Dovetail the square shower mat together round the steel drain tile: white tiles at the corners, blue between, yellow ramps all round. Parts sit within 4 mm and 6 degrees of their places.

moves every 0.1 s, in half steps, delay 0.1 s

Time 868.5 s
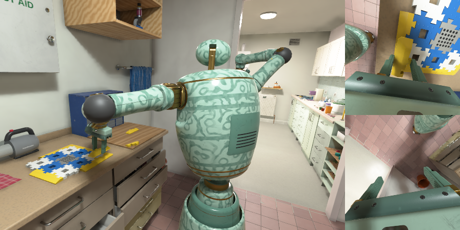C514 R620533584501600500414501449110e655473521 L411600448489599506408488537044e451531380

L462500401e555510466
L462502401498498499500e548508472
L463508404e538508480
L468514412499498502500e533514485
L477522439499498502500e519518493
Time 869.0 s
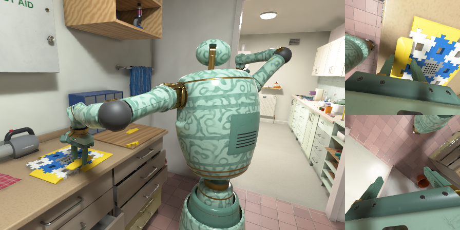C514 R620533584501600500414501449110e655474521 L401601421489599505407488535044e464534373

L488524468
L494518489
L499512497
L500504500
hold
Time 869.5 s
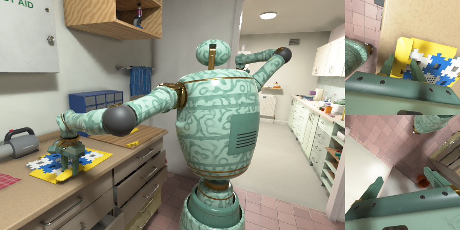C514 R620533584501600500414501449110e655474521 L399606415489599504407488535044e464536373

L500500500
hold
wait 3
L501504498501500503500
L503510499502500505500
L503510499500498504500
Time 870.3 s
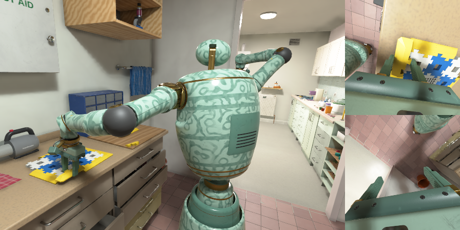C514 R620533584501600500414501449110e655474521 L399607415487599505407486535044e465537373

L501506498
L500506500
L500506500
hold
L501506498
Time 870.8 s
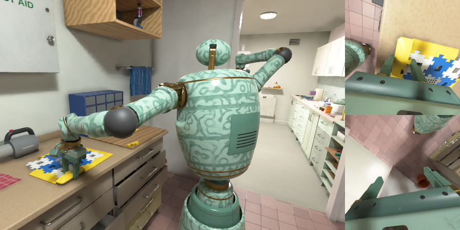C514 R620533584501600500414501449110e655474521 L399608415486599505407485534044e466537373

hold
hold
L501502498499502497500
L502500496497502497500
L501500498
hold
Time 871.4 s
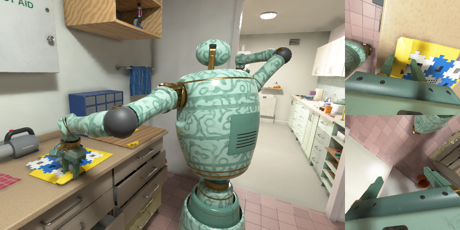C514 R620533584501600500414501449110e655474521 L399608415487599504407486535044e465537373

L499498502
hold
L498500499
hold
L501502498
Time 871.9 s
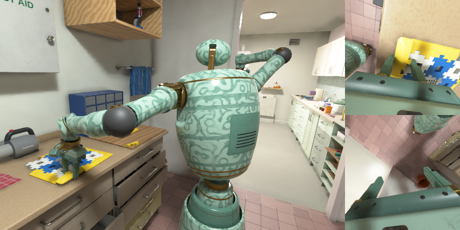C514 R620533584501600500414501449110e655474521 L399608415487599504407487535044e465537373

L502502501
hold
hold
hold
L500502500
L500504500500500500510
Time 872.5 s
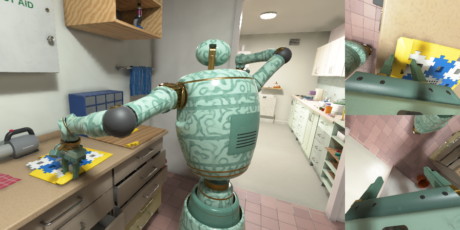C514 R620533584501600500414501449110e655474521 L399609415487599504407487535044e465537373

L500502500500500500509
L501500498
hold
hold
L500492500
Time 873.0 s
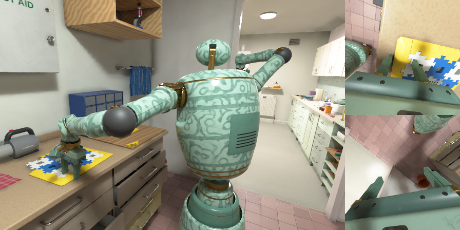C514 R620533584501600500414501449110e655474521 L399610415487599504407487535053e465537373

L500486500e503500499
L500486500e503502499
L500492500
L501496498
hold
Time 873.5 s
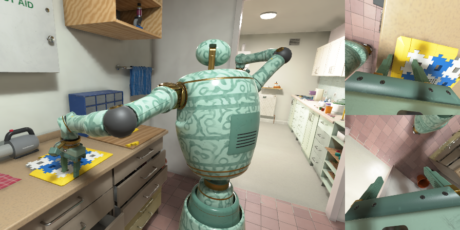C514 R620533584501600500414501449110e655473521 L399607414487599504407487535053e465537373

hold
hold
L500486500
L500474500
L501472498
L501478498
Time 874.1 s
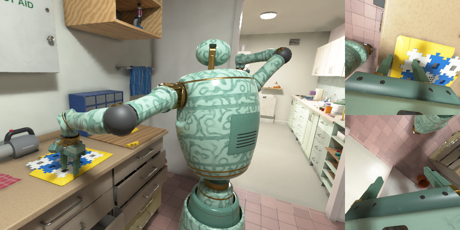C514 R620533584501600500414501449110e655474521 L399603414487599504407487535053e465535372

L500488500
hold
hold
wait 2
B500503500
B499511500
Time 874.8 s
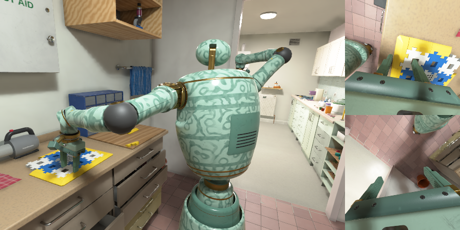C514 R620533584501600500414501449110e655474521 L399601414487599504407487534053e465534372

B497522500
B495532500
B495538500
B495541500
B495538500
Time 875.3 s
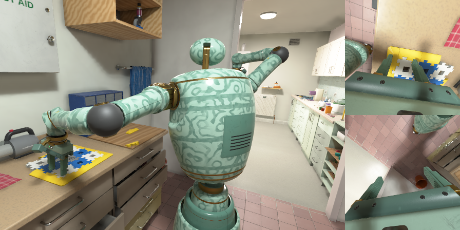C514 R608533574501600500414501449110e642474511 L387601405487599504407487534053e452534361

L502498501 B495533500
B497524500
B498513500
hold
hold
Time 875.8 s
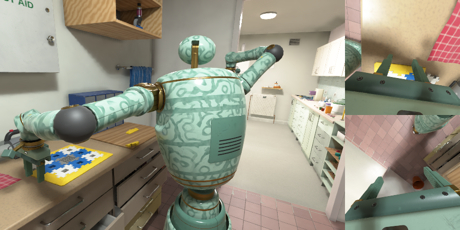C514 R597533566501600500414501449110e633473504 L376602397488599504407487534053e443534354

hold
hold
hold
hold
L501498503
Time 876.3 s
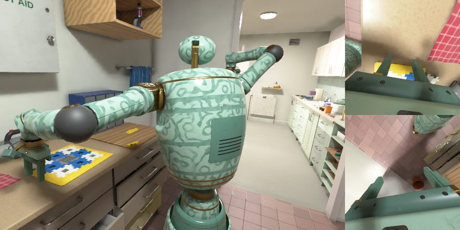C514 R598533566501600500414501449110e633474504 L377601397487599504407487534053e444534355

L505498518
L511496538
L517494563499502497500
L523496585499506497500e457494522
L526498598498508495500e444494531
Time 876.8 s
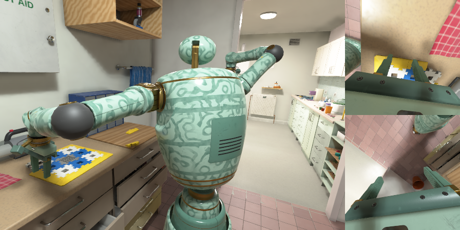C514 R598533566501600500414501449110e633474504 L380601407488599504407488536053e437532357

L528498601498508495500e435490541
L531498600499508493500e432488548
L534498599499508493500e435496551
L536500600496508494500
L538500599496508494500
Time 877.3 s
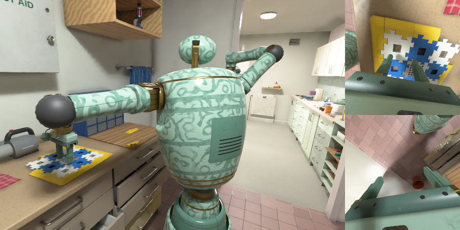C514 R598533566501600500414501449110e633474504 L388601435494600502410493543053e419530371

L543498597499510493500
L545498593499510493500
L548498592498508495500
L552498592498508495500
L558498588498510495500
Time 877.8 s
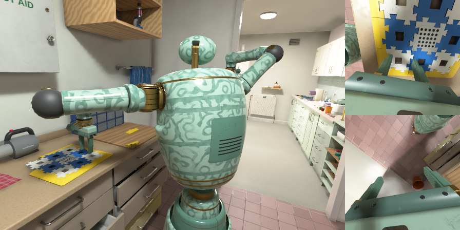C514 R598533566501600500414501449110e633474504 L400601461499600500413500550053e404529393

L563500584496508494500
L568500577496508494500e471494597
L574498574498508495500
L578496569498510495500
L583500564496510494500
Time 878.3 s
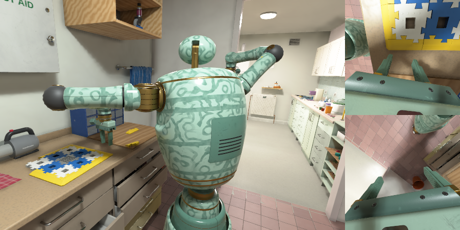C514 R598533566501600500414501449110e633473504 L419601483504600496418506557053e397529419

L584500565496508494500
L585498563498508495500
L581498559498506495500
L574500554500504496500e520498591
L555504543e517496567
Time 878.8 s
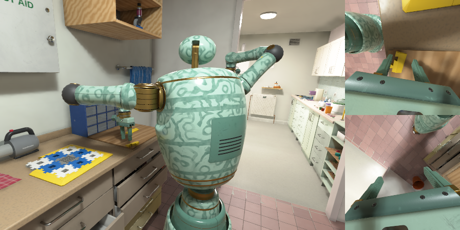C514 R598533566501600500414501449110e633473504 L441601500508599492422512562053e399529447

L534506527501502498500e512502541
L517506512
L504506502
L498504499
hold
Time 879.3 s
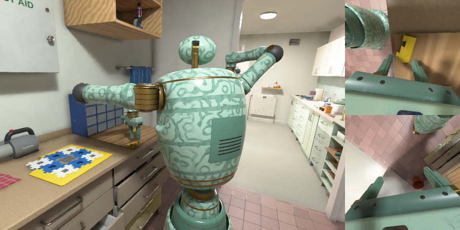C514 R598533566501600500414501449110e633474504 L448603505509599492423512563053e401530452

L501500498
L501500498
hold
hold
L501510498
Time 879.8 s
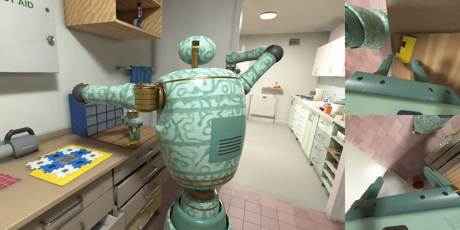C514 R598533566501600500414501449110e633474504 L448603505510599492423512563053e401530452

L499520497500498500500
L499524497
L499522497
L501518498
L501516498
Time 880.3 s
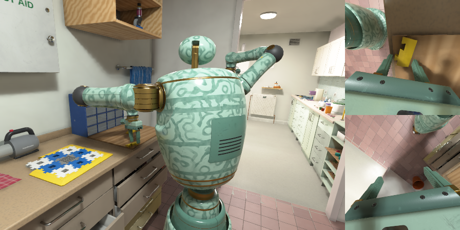C514 R598533566501600500414501449110e633474504 L448608504510599492423512562053e401533452

hold
L500504500500500500485
hold
hold
L501504498
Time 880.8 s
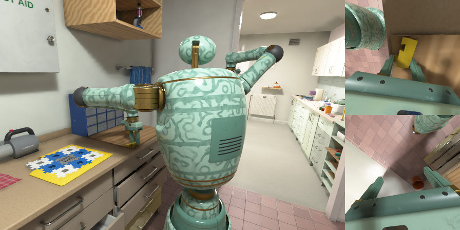C514 R598533566501600500414501449110e633474504 L448609505509599493423512562044e401534452

hold
L501504498498500499493
L501504498498500499504
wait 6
L492484494
L479468488500498500500
L453462474
L429468459500494500500
L413480449500492500500
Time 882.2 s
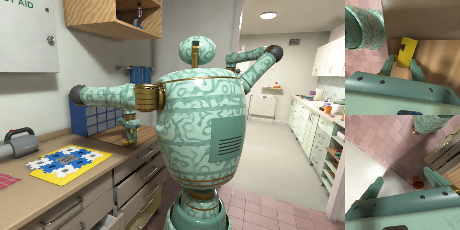C514 R598533566501600500414501449110e633474504 L440603501509599493422511561044e398530441

L406490446500492500500
L406496446498492499500
L406498446497490501500
L406500446499490502500
L404500445499492502500
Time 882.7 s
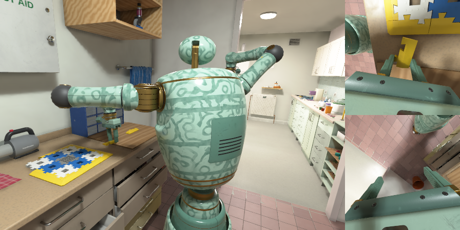C514 R598533566501600500414501449110e633474504 L415601486510599494417512554044e397529418

L406500446500492500500
L405500448500490500500
L406500446499490502500
L404498445499490502500
L404498445499490502500
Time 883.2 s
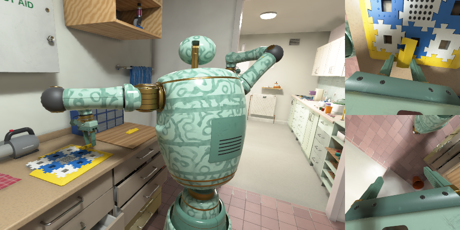C514 R598533566501600500414501449110e633474504 L389601472511599494413512547044e399530405

L405500448499492502500
L405500448499492502500
L405498448499490502500
L404500445500490500500e498496510
L405500448499492502500e494496522
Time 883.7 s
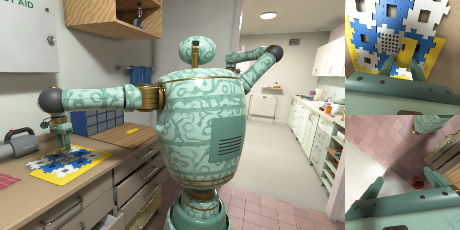C514 R598533566501600500414501449110e633473504 L363601457512599495409513539044e400530403

L406502450501494503500
L413506454499494502500
L438512467
L462516482
L484514492
